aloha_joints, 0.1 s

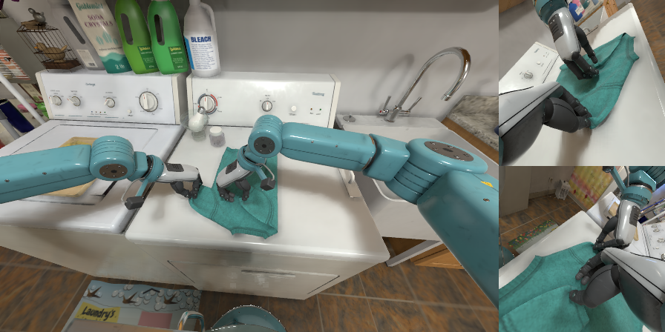R joints 87 12 -86 95 83 -66 -7, 419 63 945, -1 -18 -98, 4 98 -18, 22, tips 15 28 124, 21 65 125, 4 66 125. L joints 83 69 -87 127 72 -48 12, 423 201 937, 0 0 -100, -64 77 0, 0, tips 13 -42 125, 22 -50 125, 6 -49 124. Torso joints 299. Base. Camera 152 7 1355, 69 6 -72, 8 -100 0
[1.448, 1.204, -1.524, 2.222, 1.251, -0.838, 0.207, 0.00, 0.013, -0.042, 0.125, 0.022, -0.050, 0.125, 0.006, -0.049, 0.124, 1.525, 0.216, -1.495, 1.655, 1.453, -1.157, -0.117, 0.23, 0.015, 0.028, 0.124, 0.021, 0.065, 0.125, 0.004, 0.066, 0.125, 0.299, 0.000, 0.000, 0.000]

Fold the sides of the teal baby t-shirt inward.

[1.448, 1.204, -1.524, 2.223, 1.250, -0.838, 0.208, 0.00, 0.020, -0.076, 0.107, 0.018, -0.026, 0.114, 0.005, -0.039, 0.119, 1.470, 0.243, -1.461, 1.668, 1.434, -1.062, -0.148, 0.24, 0.015, 0.028, 0.124, 0.021, 0.065, 0.125, 0.004, 0.066, 0.125, 0.299, 0.000, 0.000, 0.000]
